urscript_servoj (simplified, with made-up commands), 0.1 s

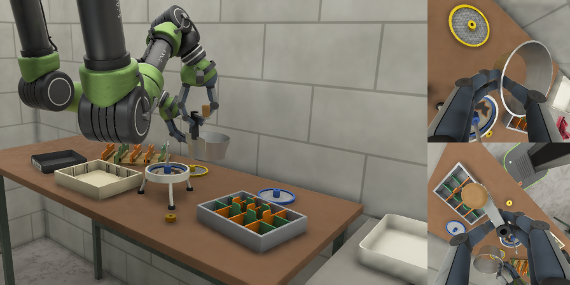R joints -41 7 117 -37 -104 -127, 432 9 300, -2 2 -100, -89 46 3, 6, tips 0 -10 144, 12 13 145, -12 13 146. L joints 24 3 89 63 -66 87, 594 298 174, 47 -14 -87, 54 -73 42, 0, tips 0 8 144, 12 -5 146, -12 -6 146. Torso joints 834. Base. Camera -127 -809 497, 58 77 -25, 80 -59 3
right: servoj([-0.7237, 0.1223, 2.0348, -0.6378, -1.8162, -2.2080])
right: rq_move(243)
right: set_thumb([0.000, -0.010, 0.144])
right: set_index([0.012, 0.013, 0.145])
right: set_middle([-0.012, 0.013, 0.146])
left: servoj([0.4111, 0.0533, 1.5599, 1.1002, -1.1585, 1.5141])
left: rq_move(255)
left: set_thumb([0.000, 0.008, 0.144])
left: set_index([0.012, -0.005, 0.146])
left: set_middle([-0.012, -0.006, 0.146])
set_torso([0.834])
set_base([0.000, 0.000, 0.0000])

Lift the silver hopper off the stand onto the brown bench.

right: rq_move(255)
right: set_thumb([0.000, 0.017, 0.128])
right: set_index([0.012, -0.013, 0.131])
right: set_middle([-0.012, -0.015, 0.131])
left: servoj([0.3922, 0.1518, 1.2850, 1.2116, -1.0659, 1.3307])
left: rq_move(254)
left: set_thumb([0.000, -0.021, 0.124])
left: set_index([0.012, 0.019, 0.131])
left: set_middle([-0.012, 0.019, 0.131])
set_base([0.000, 0.000, -0.0002])
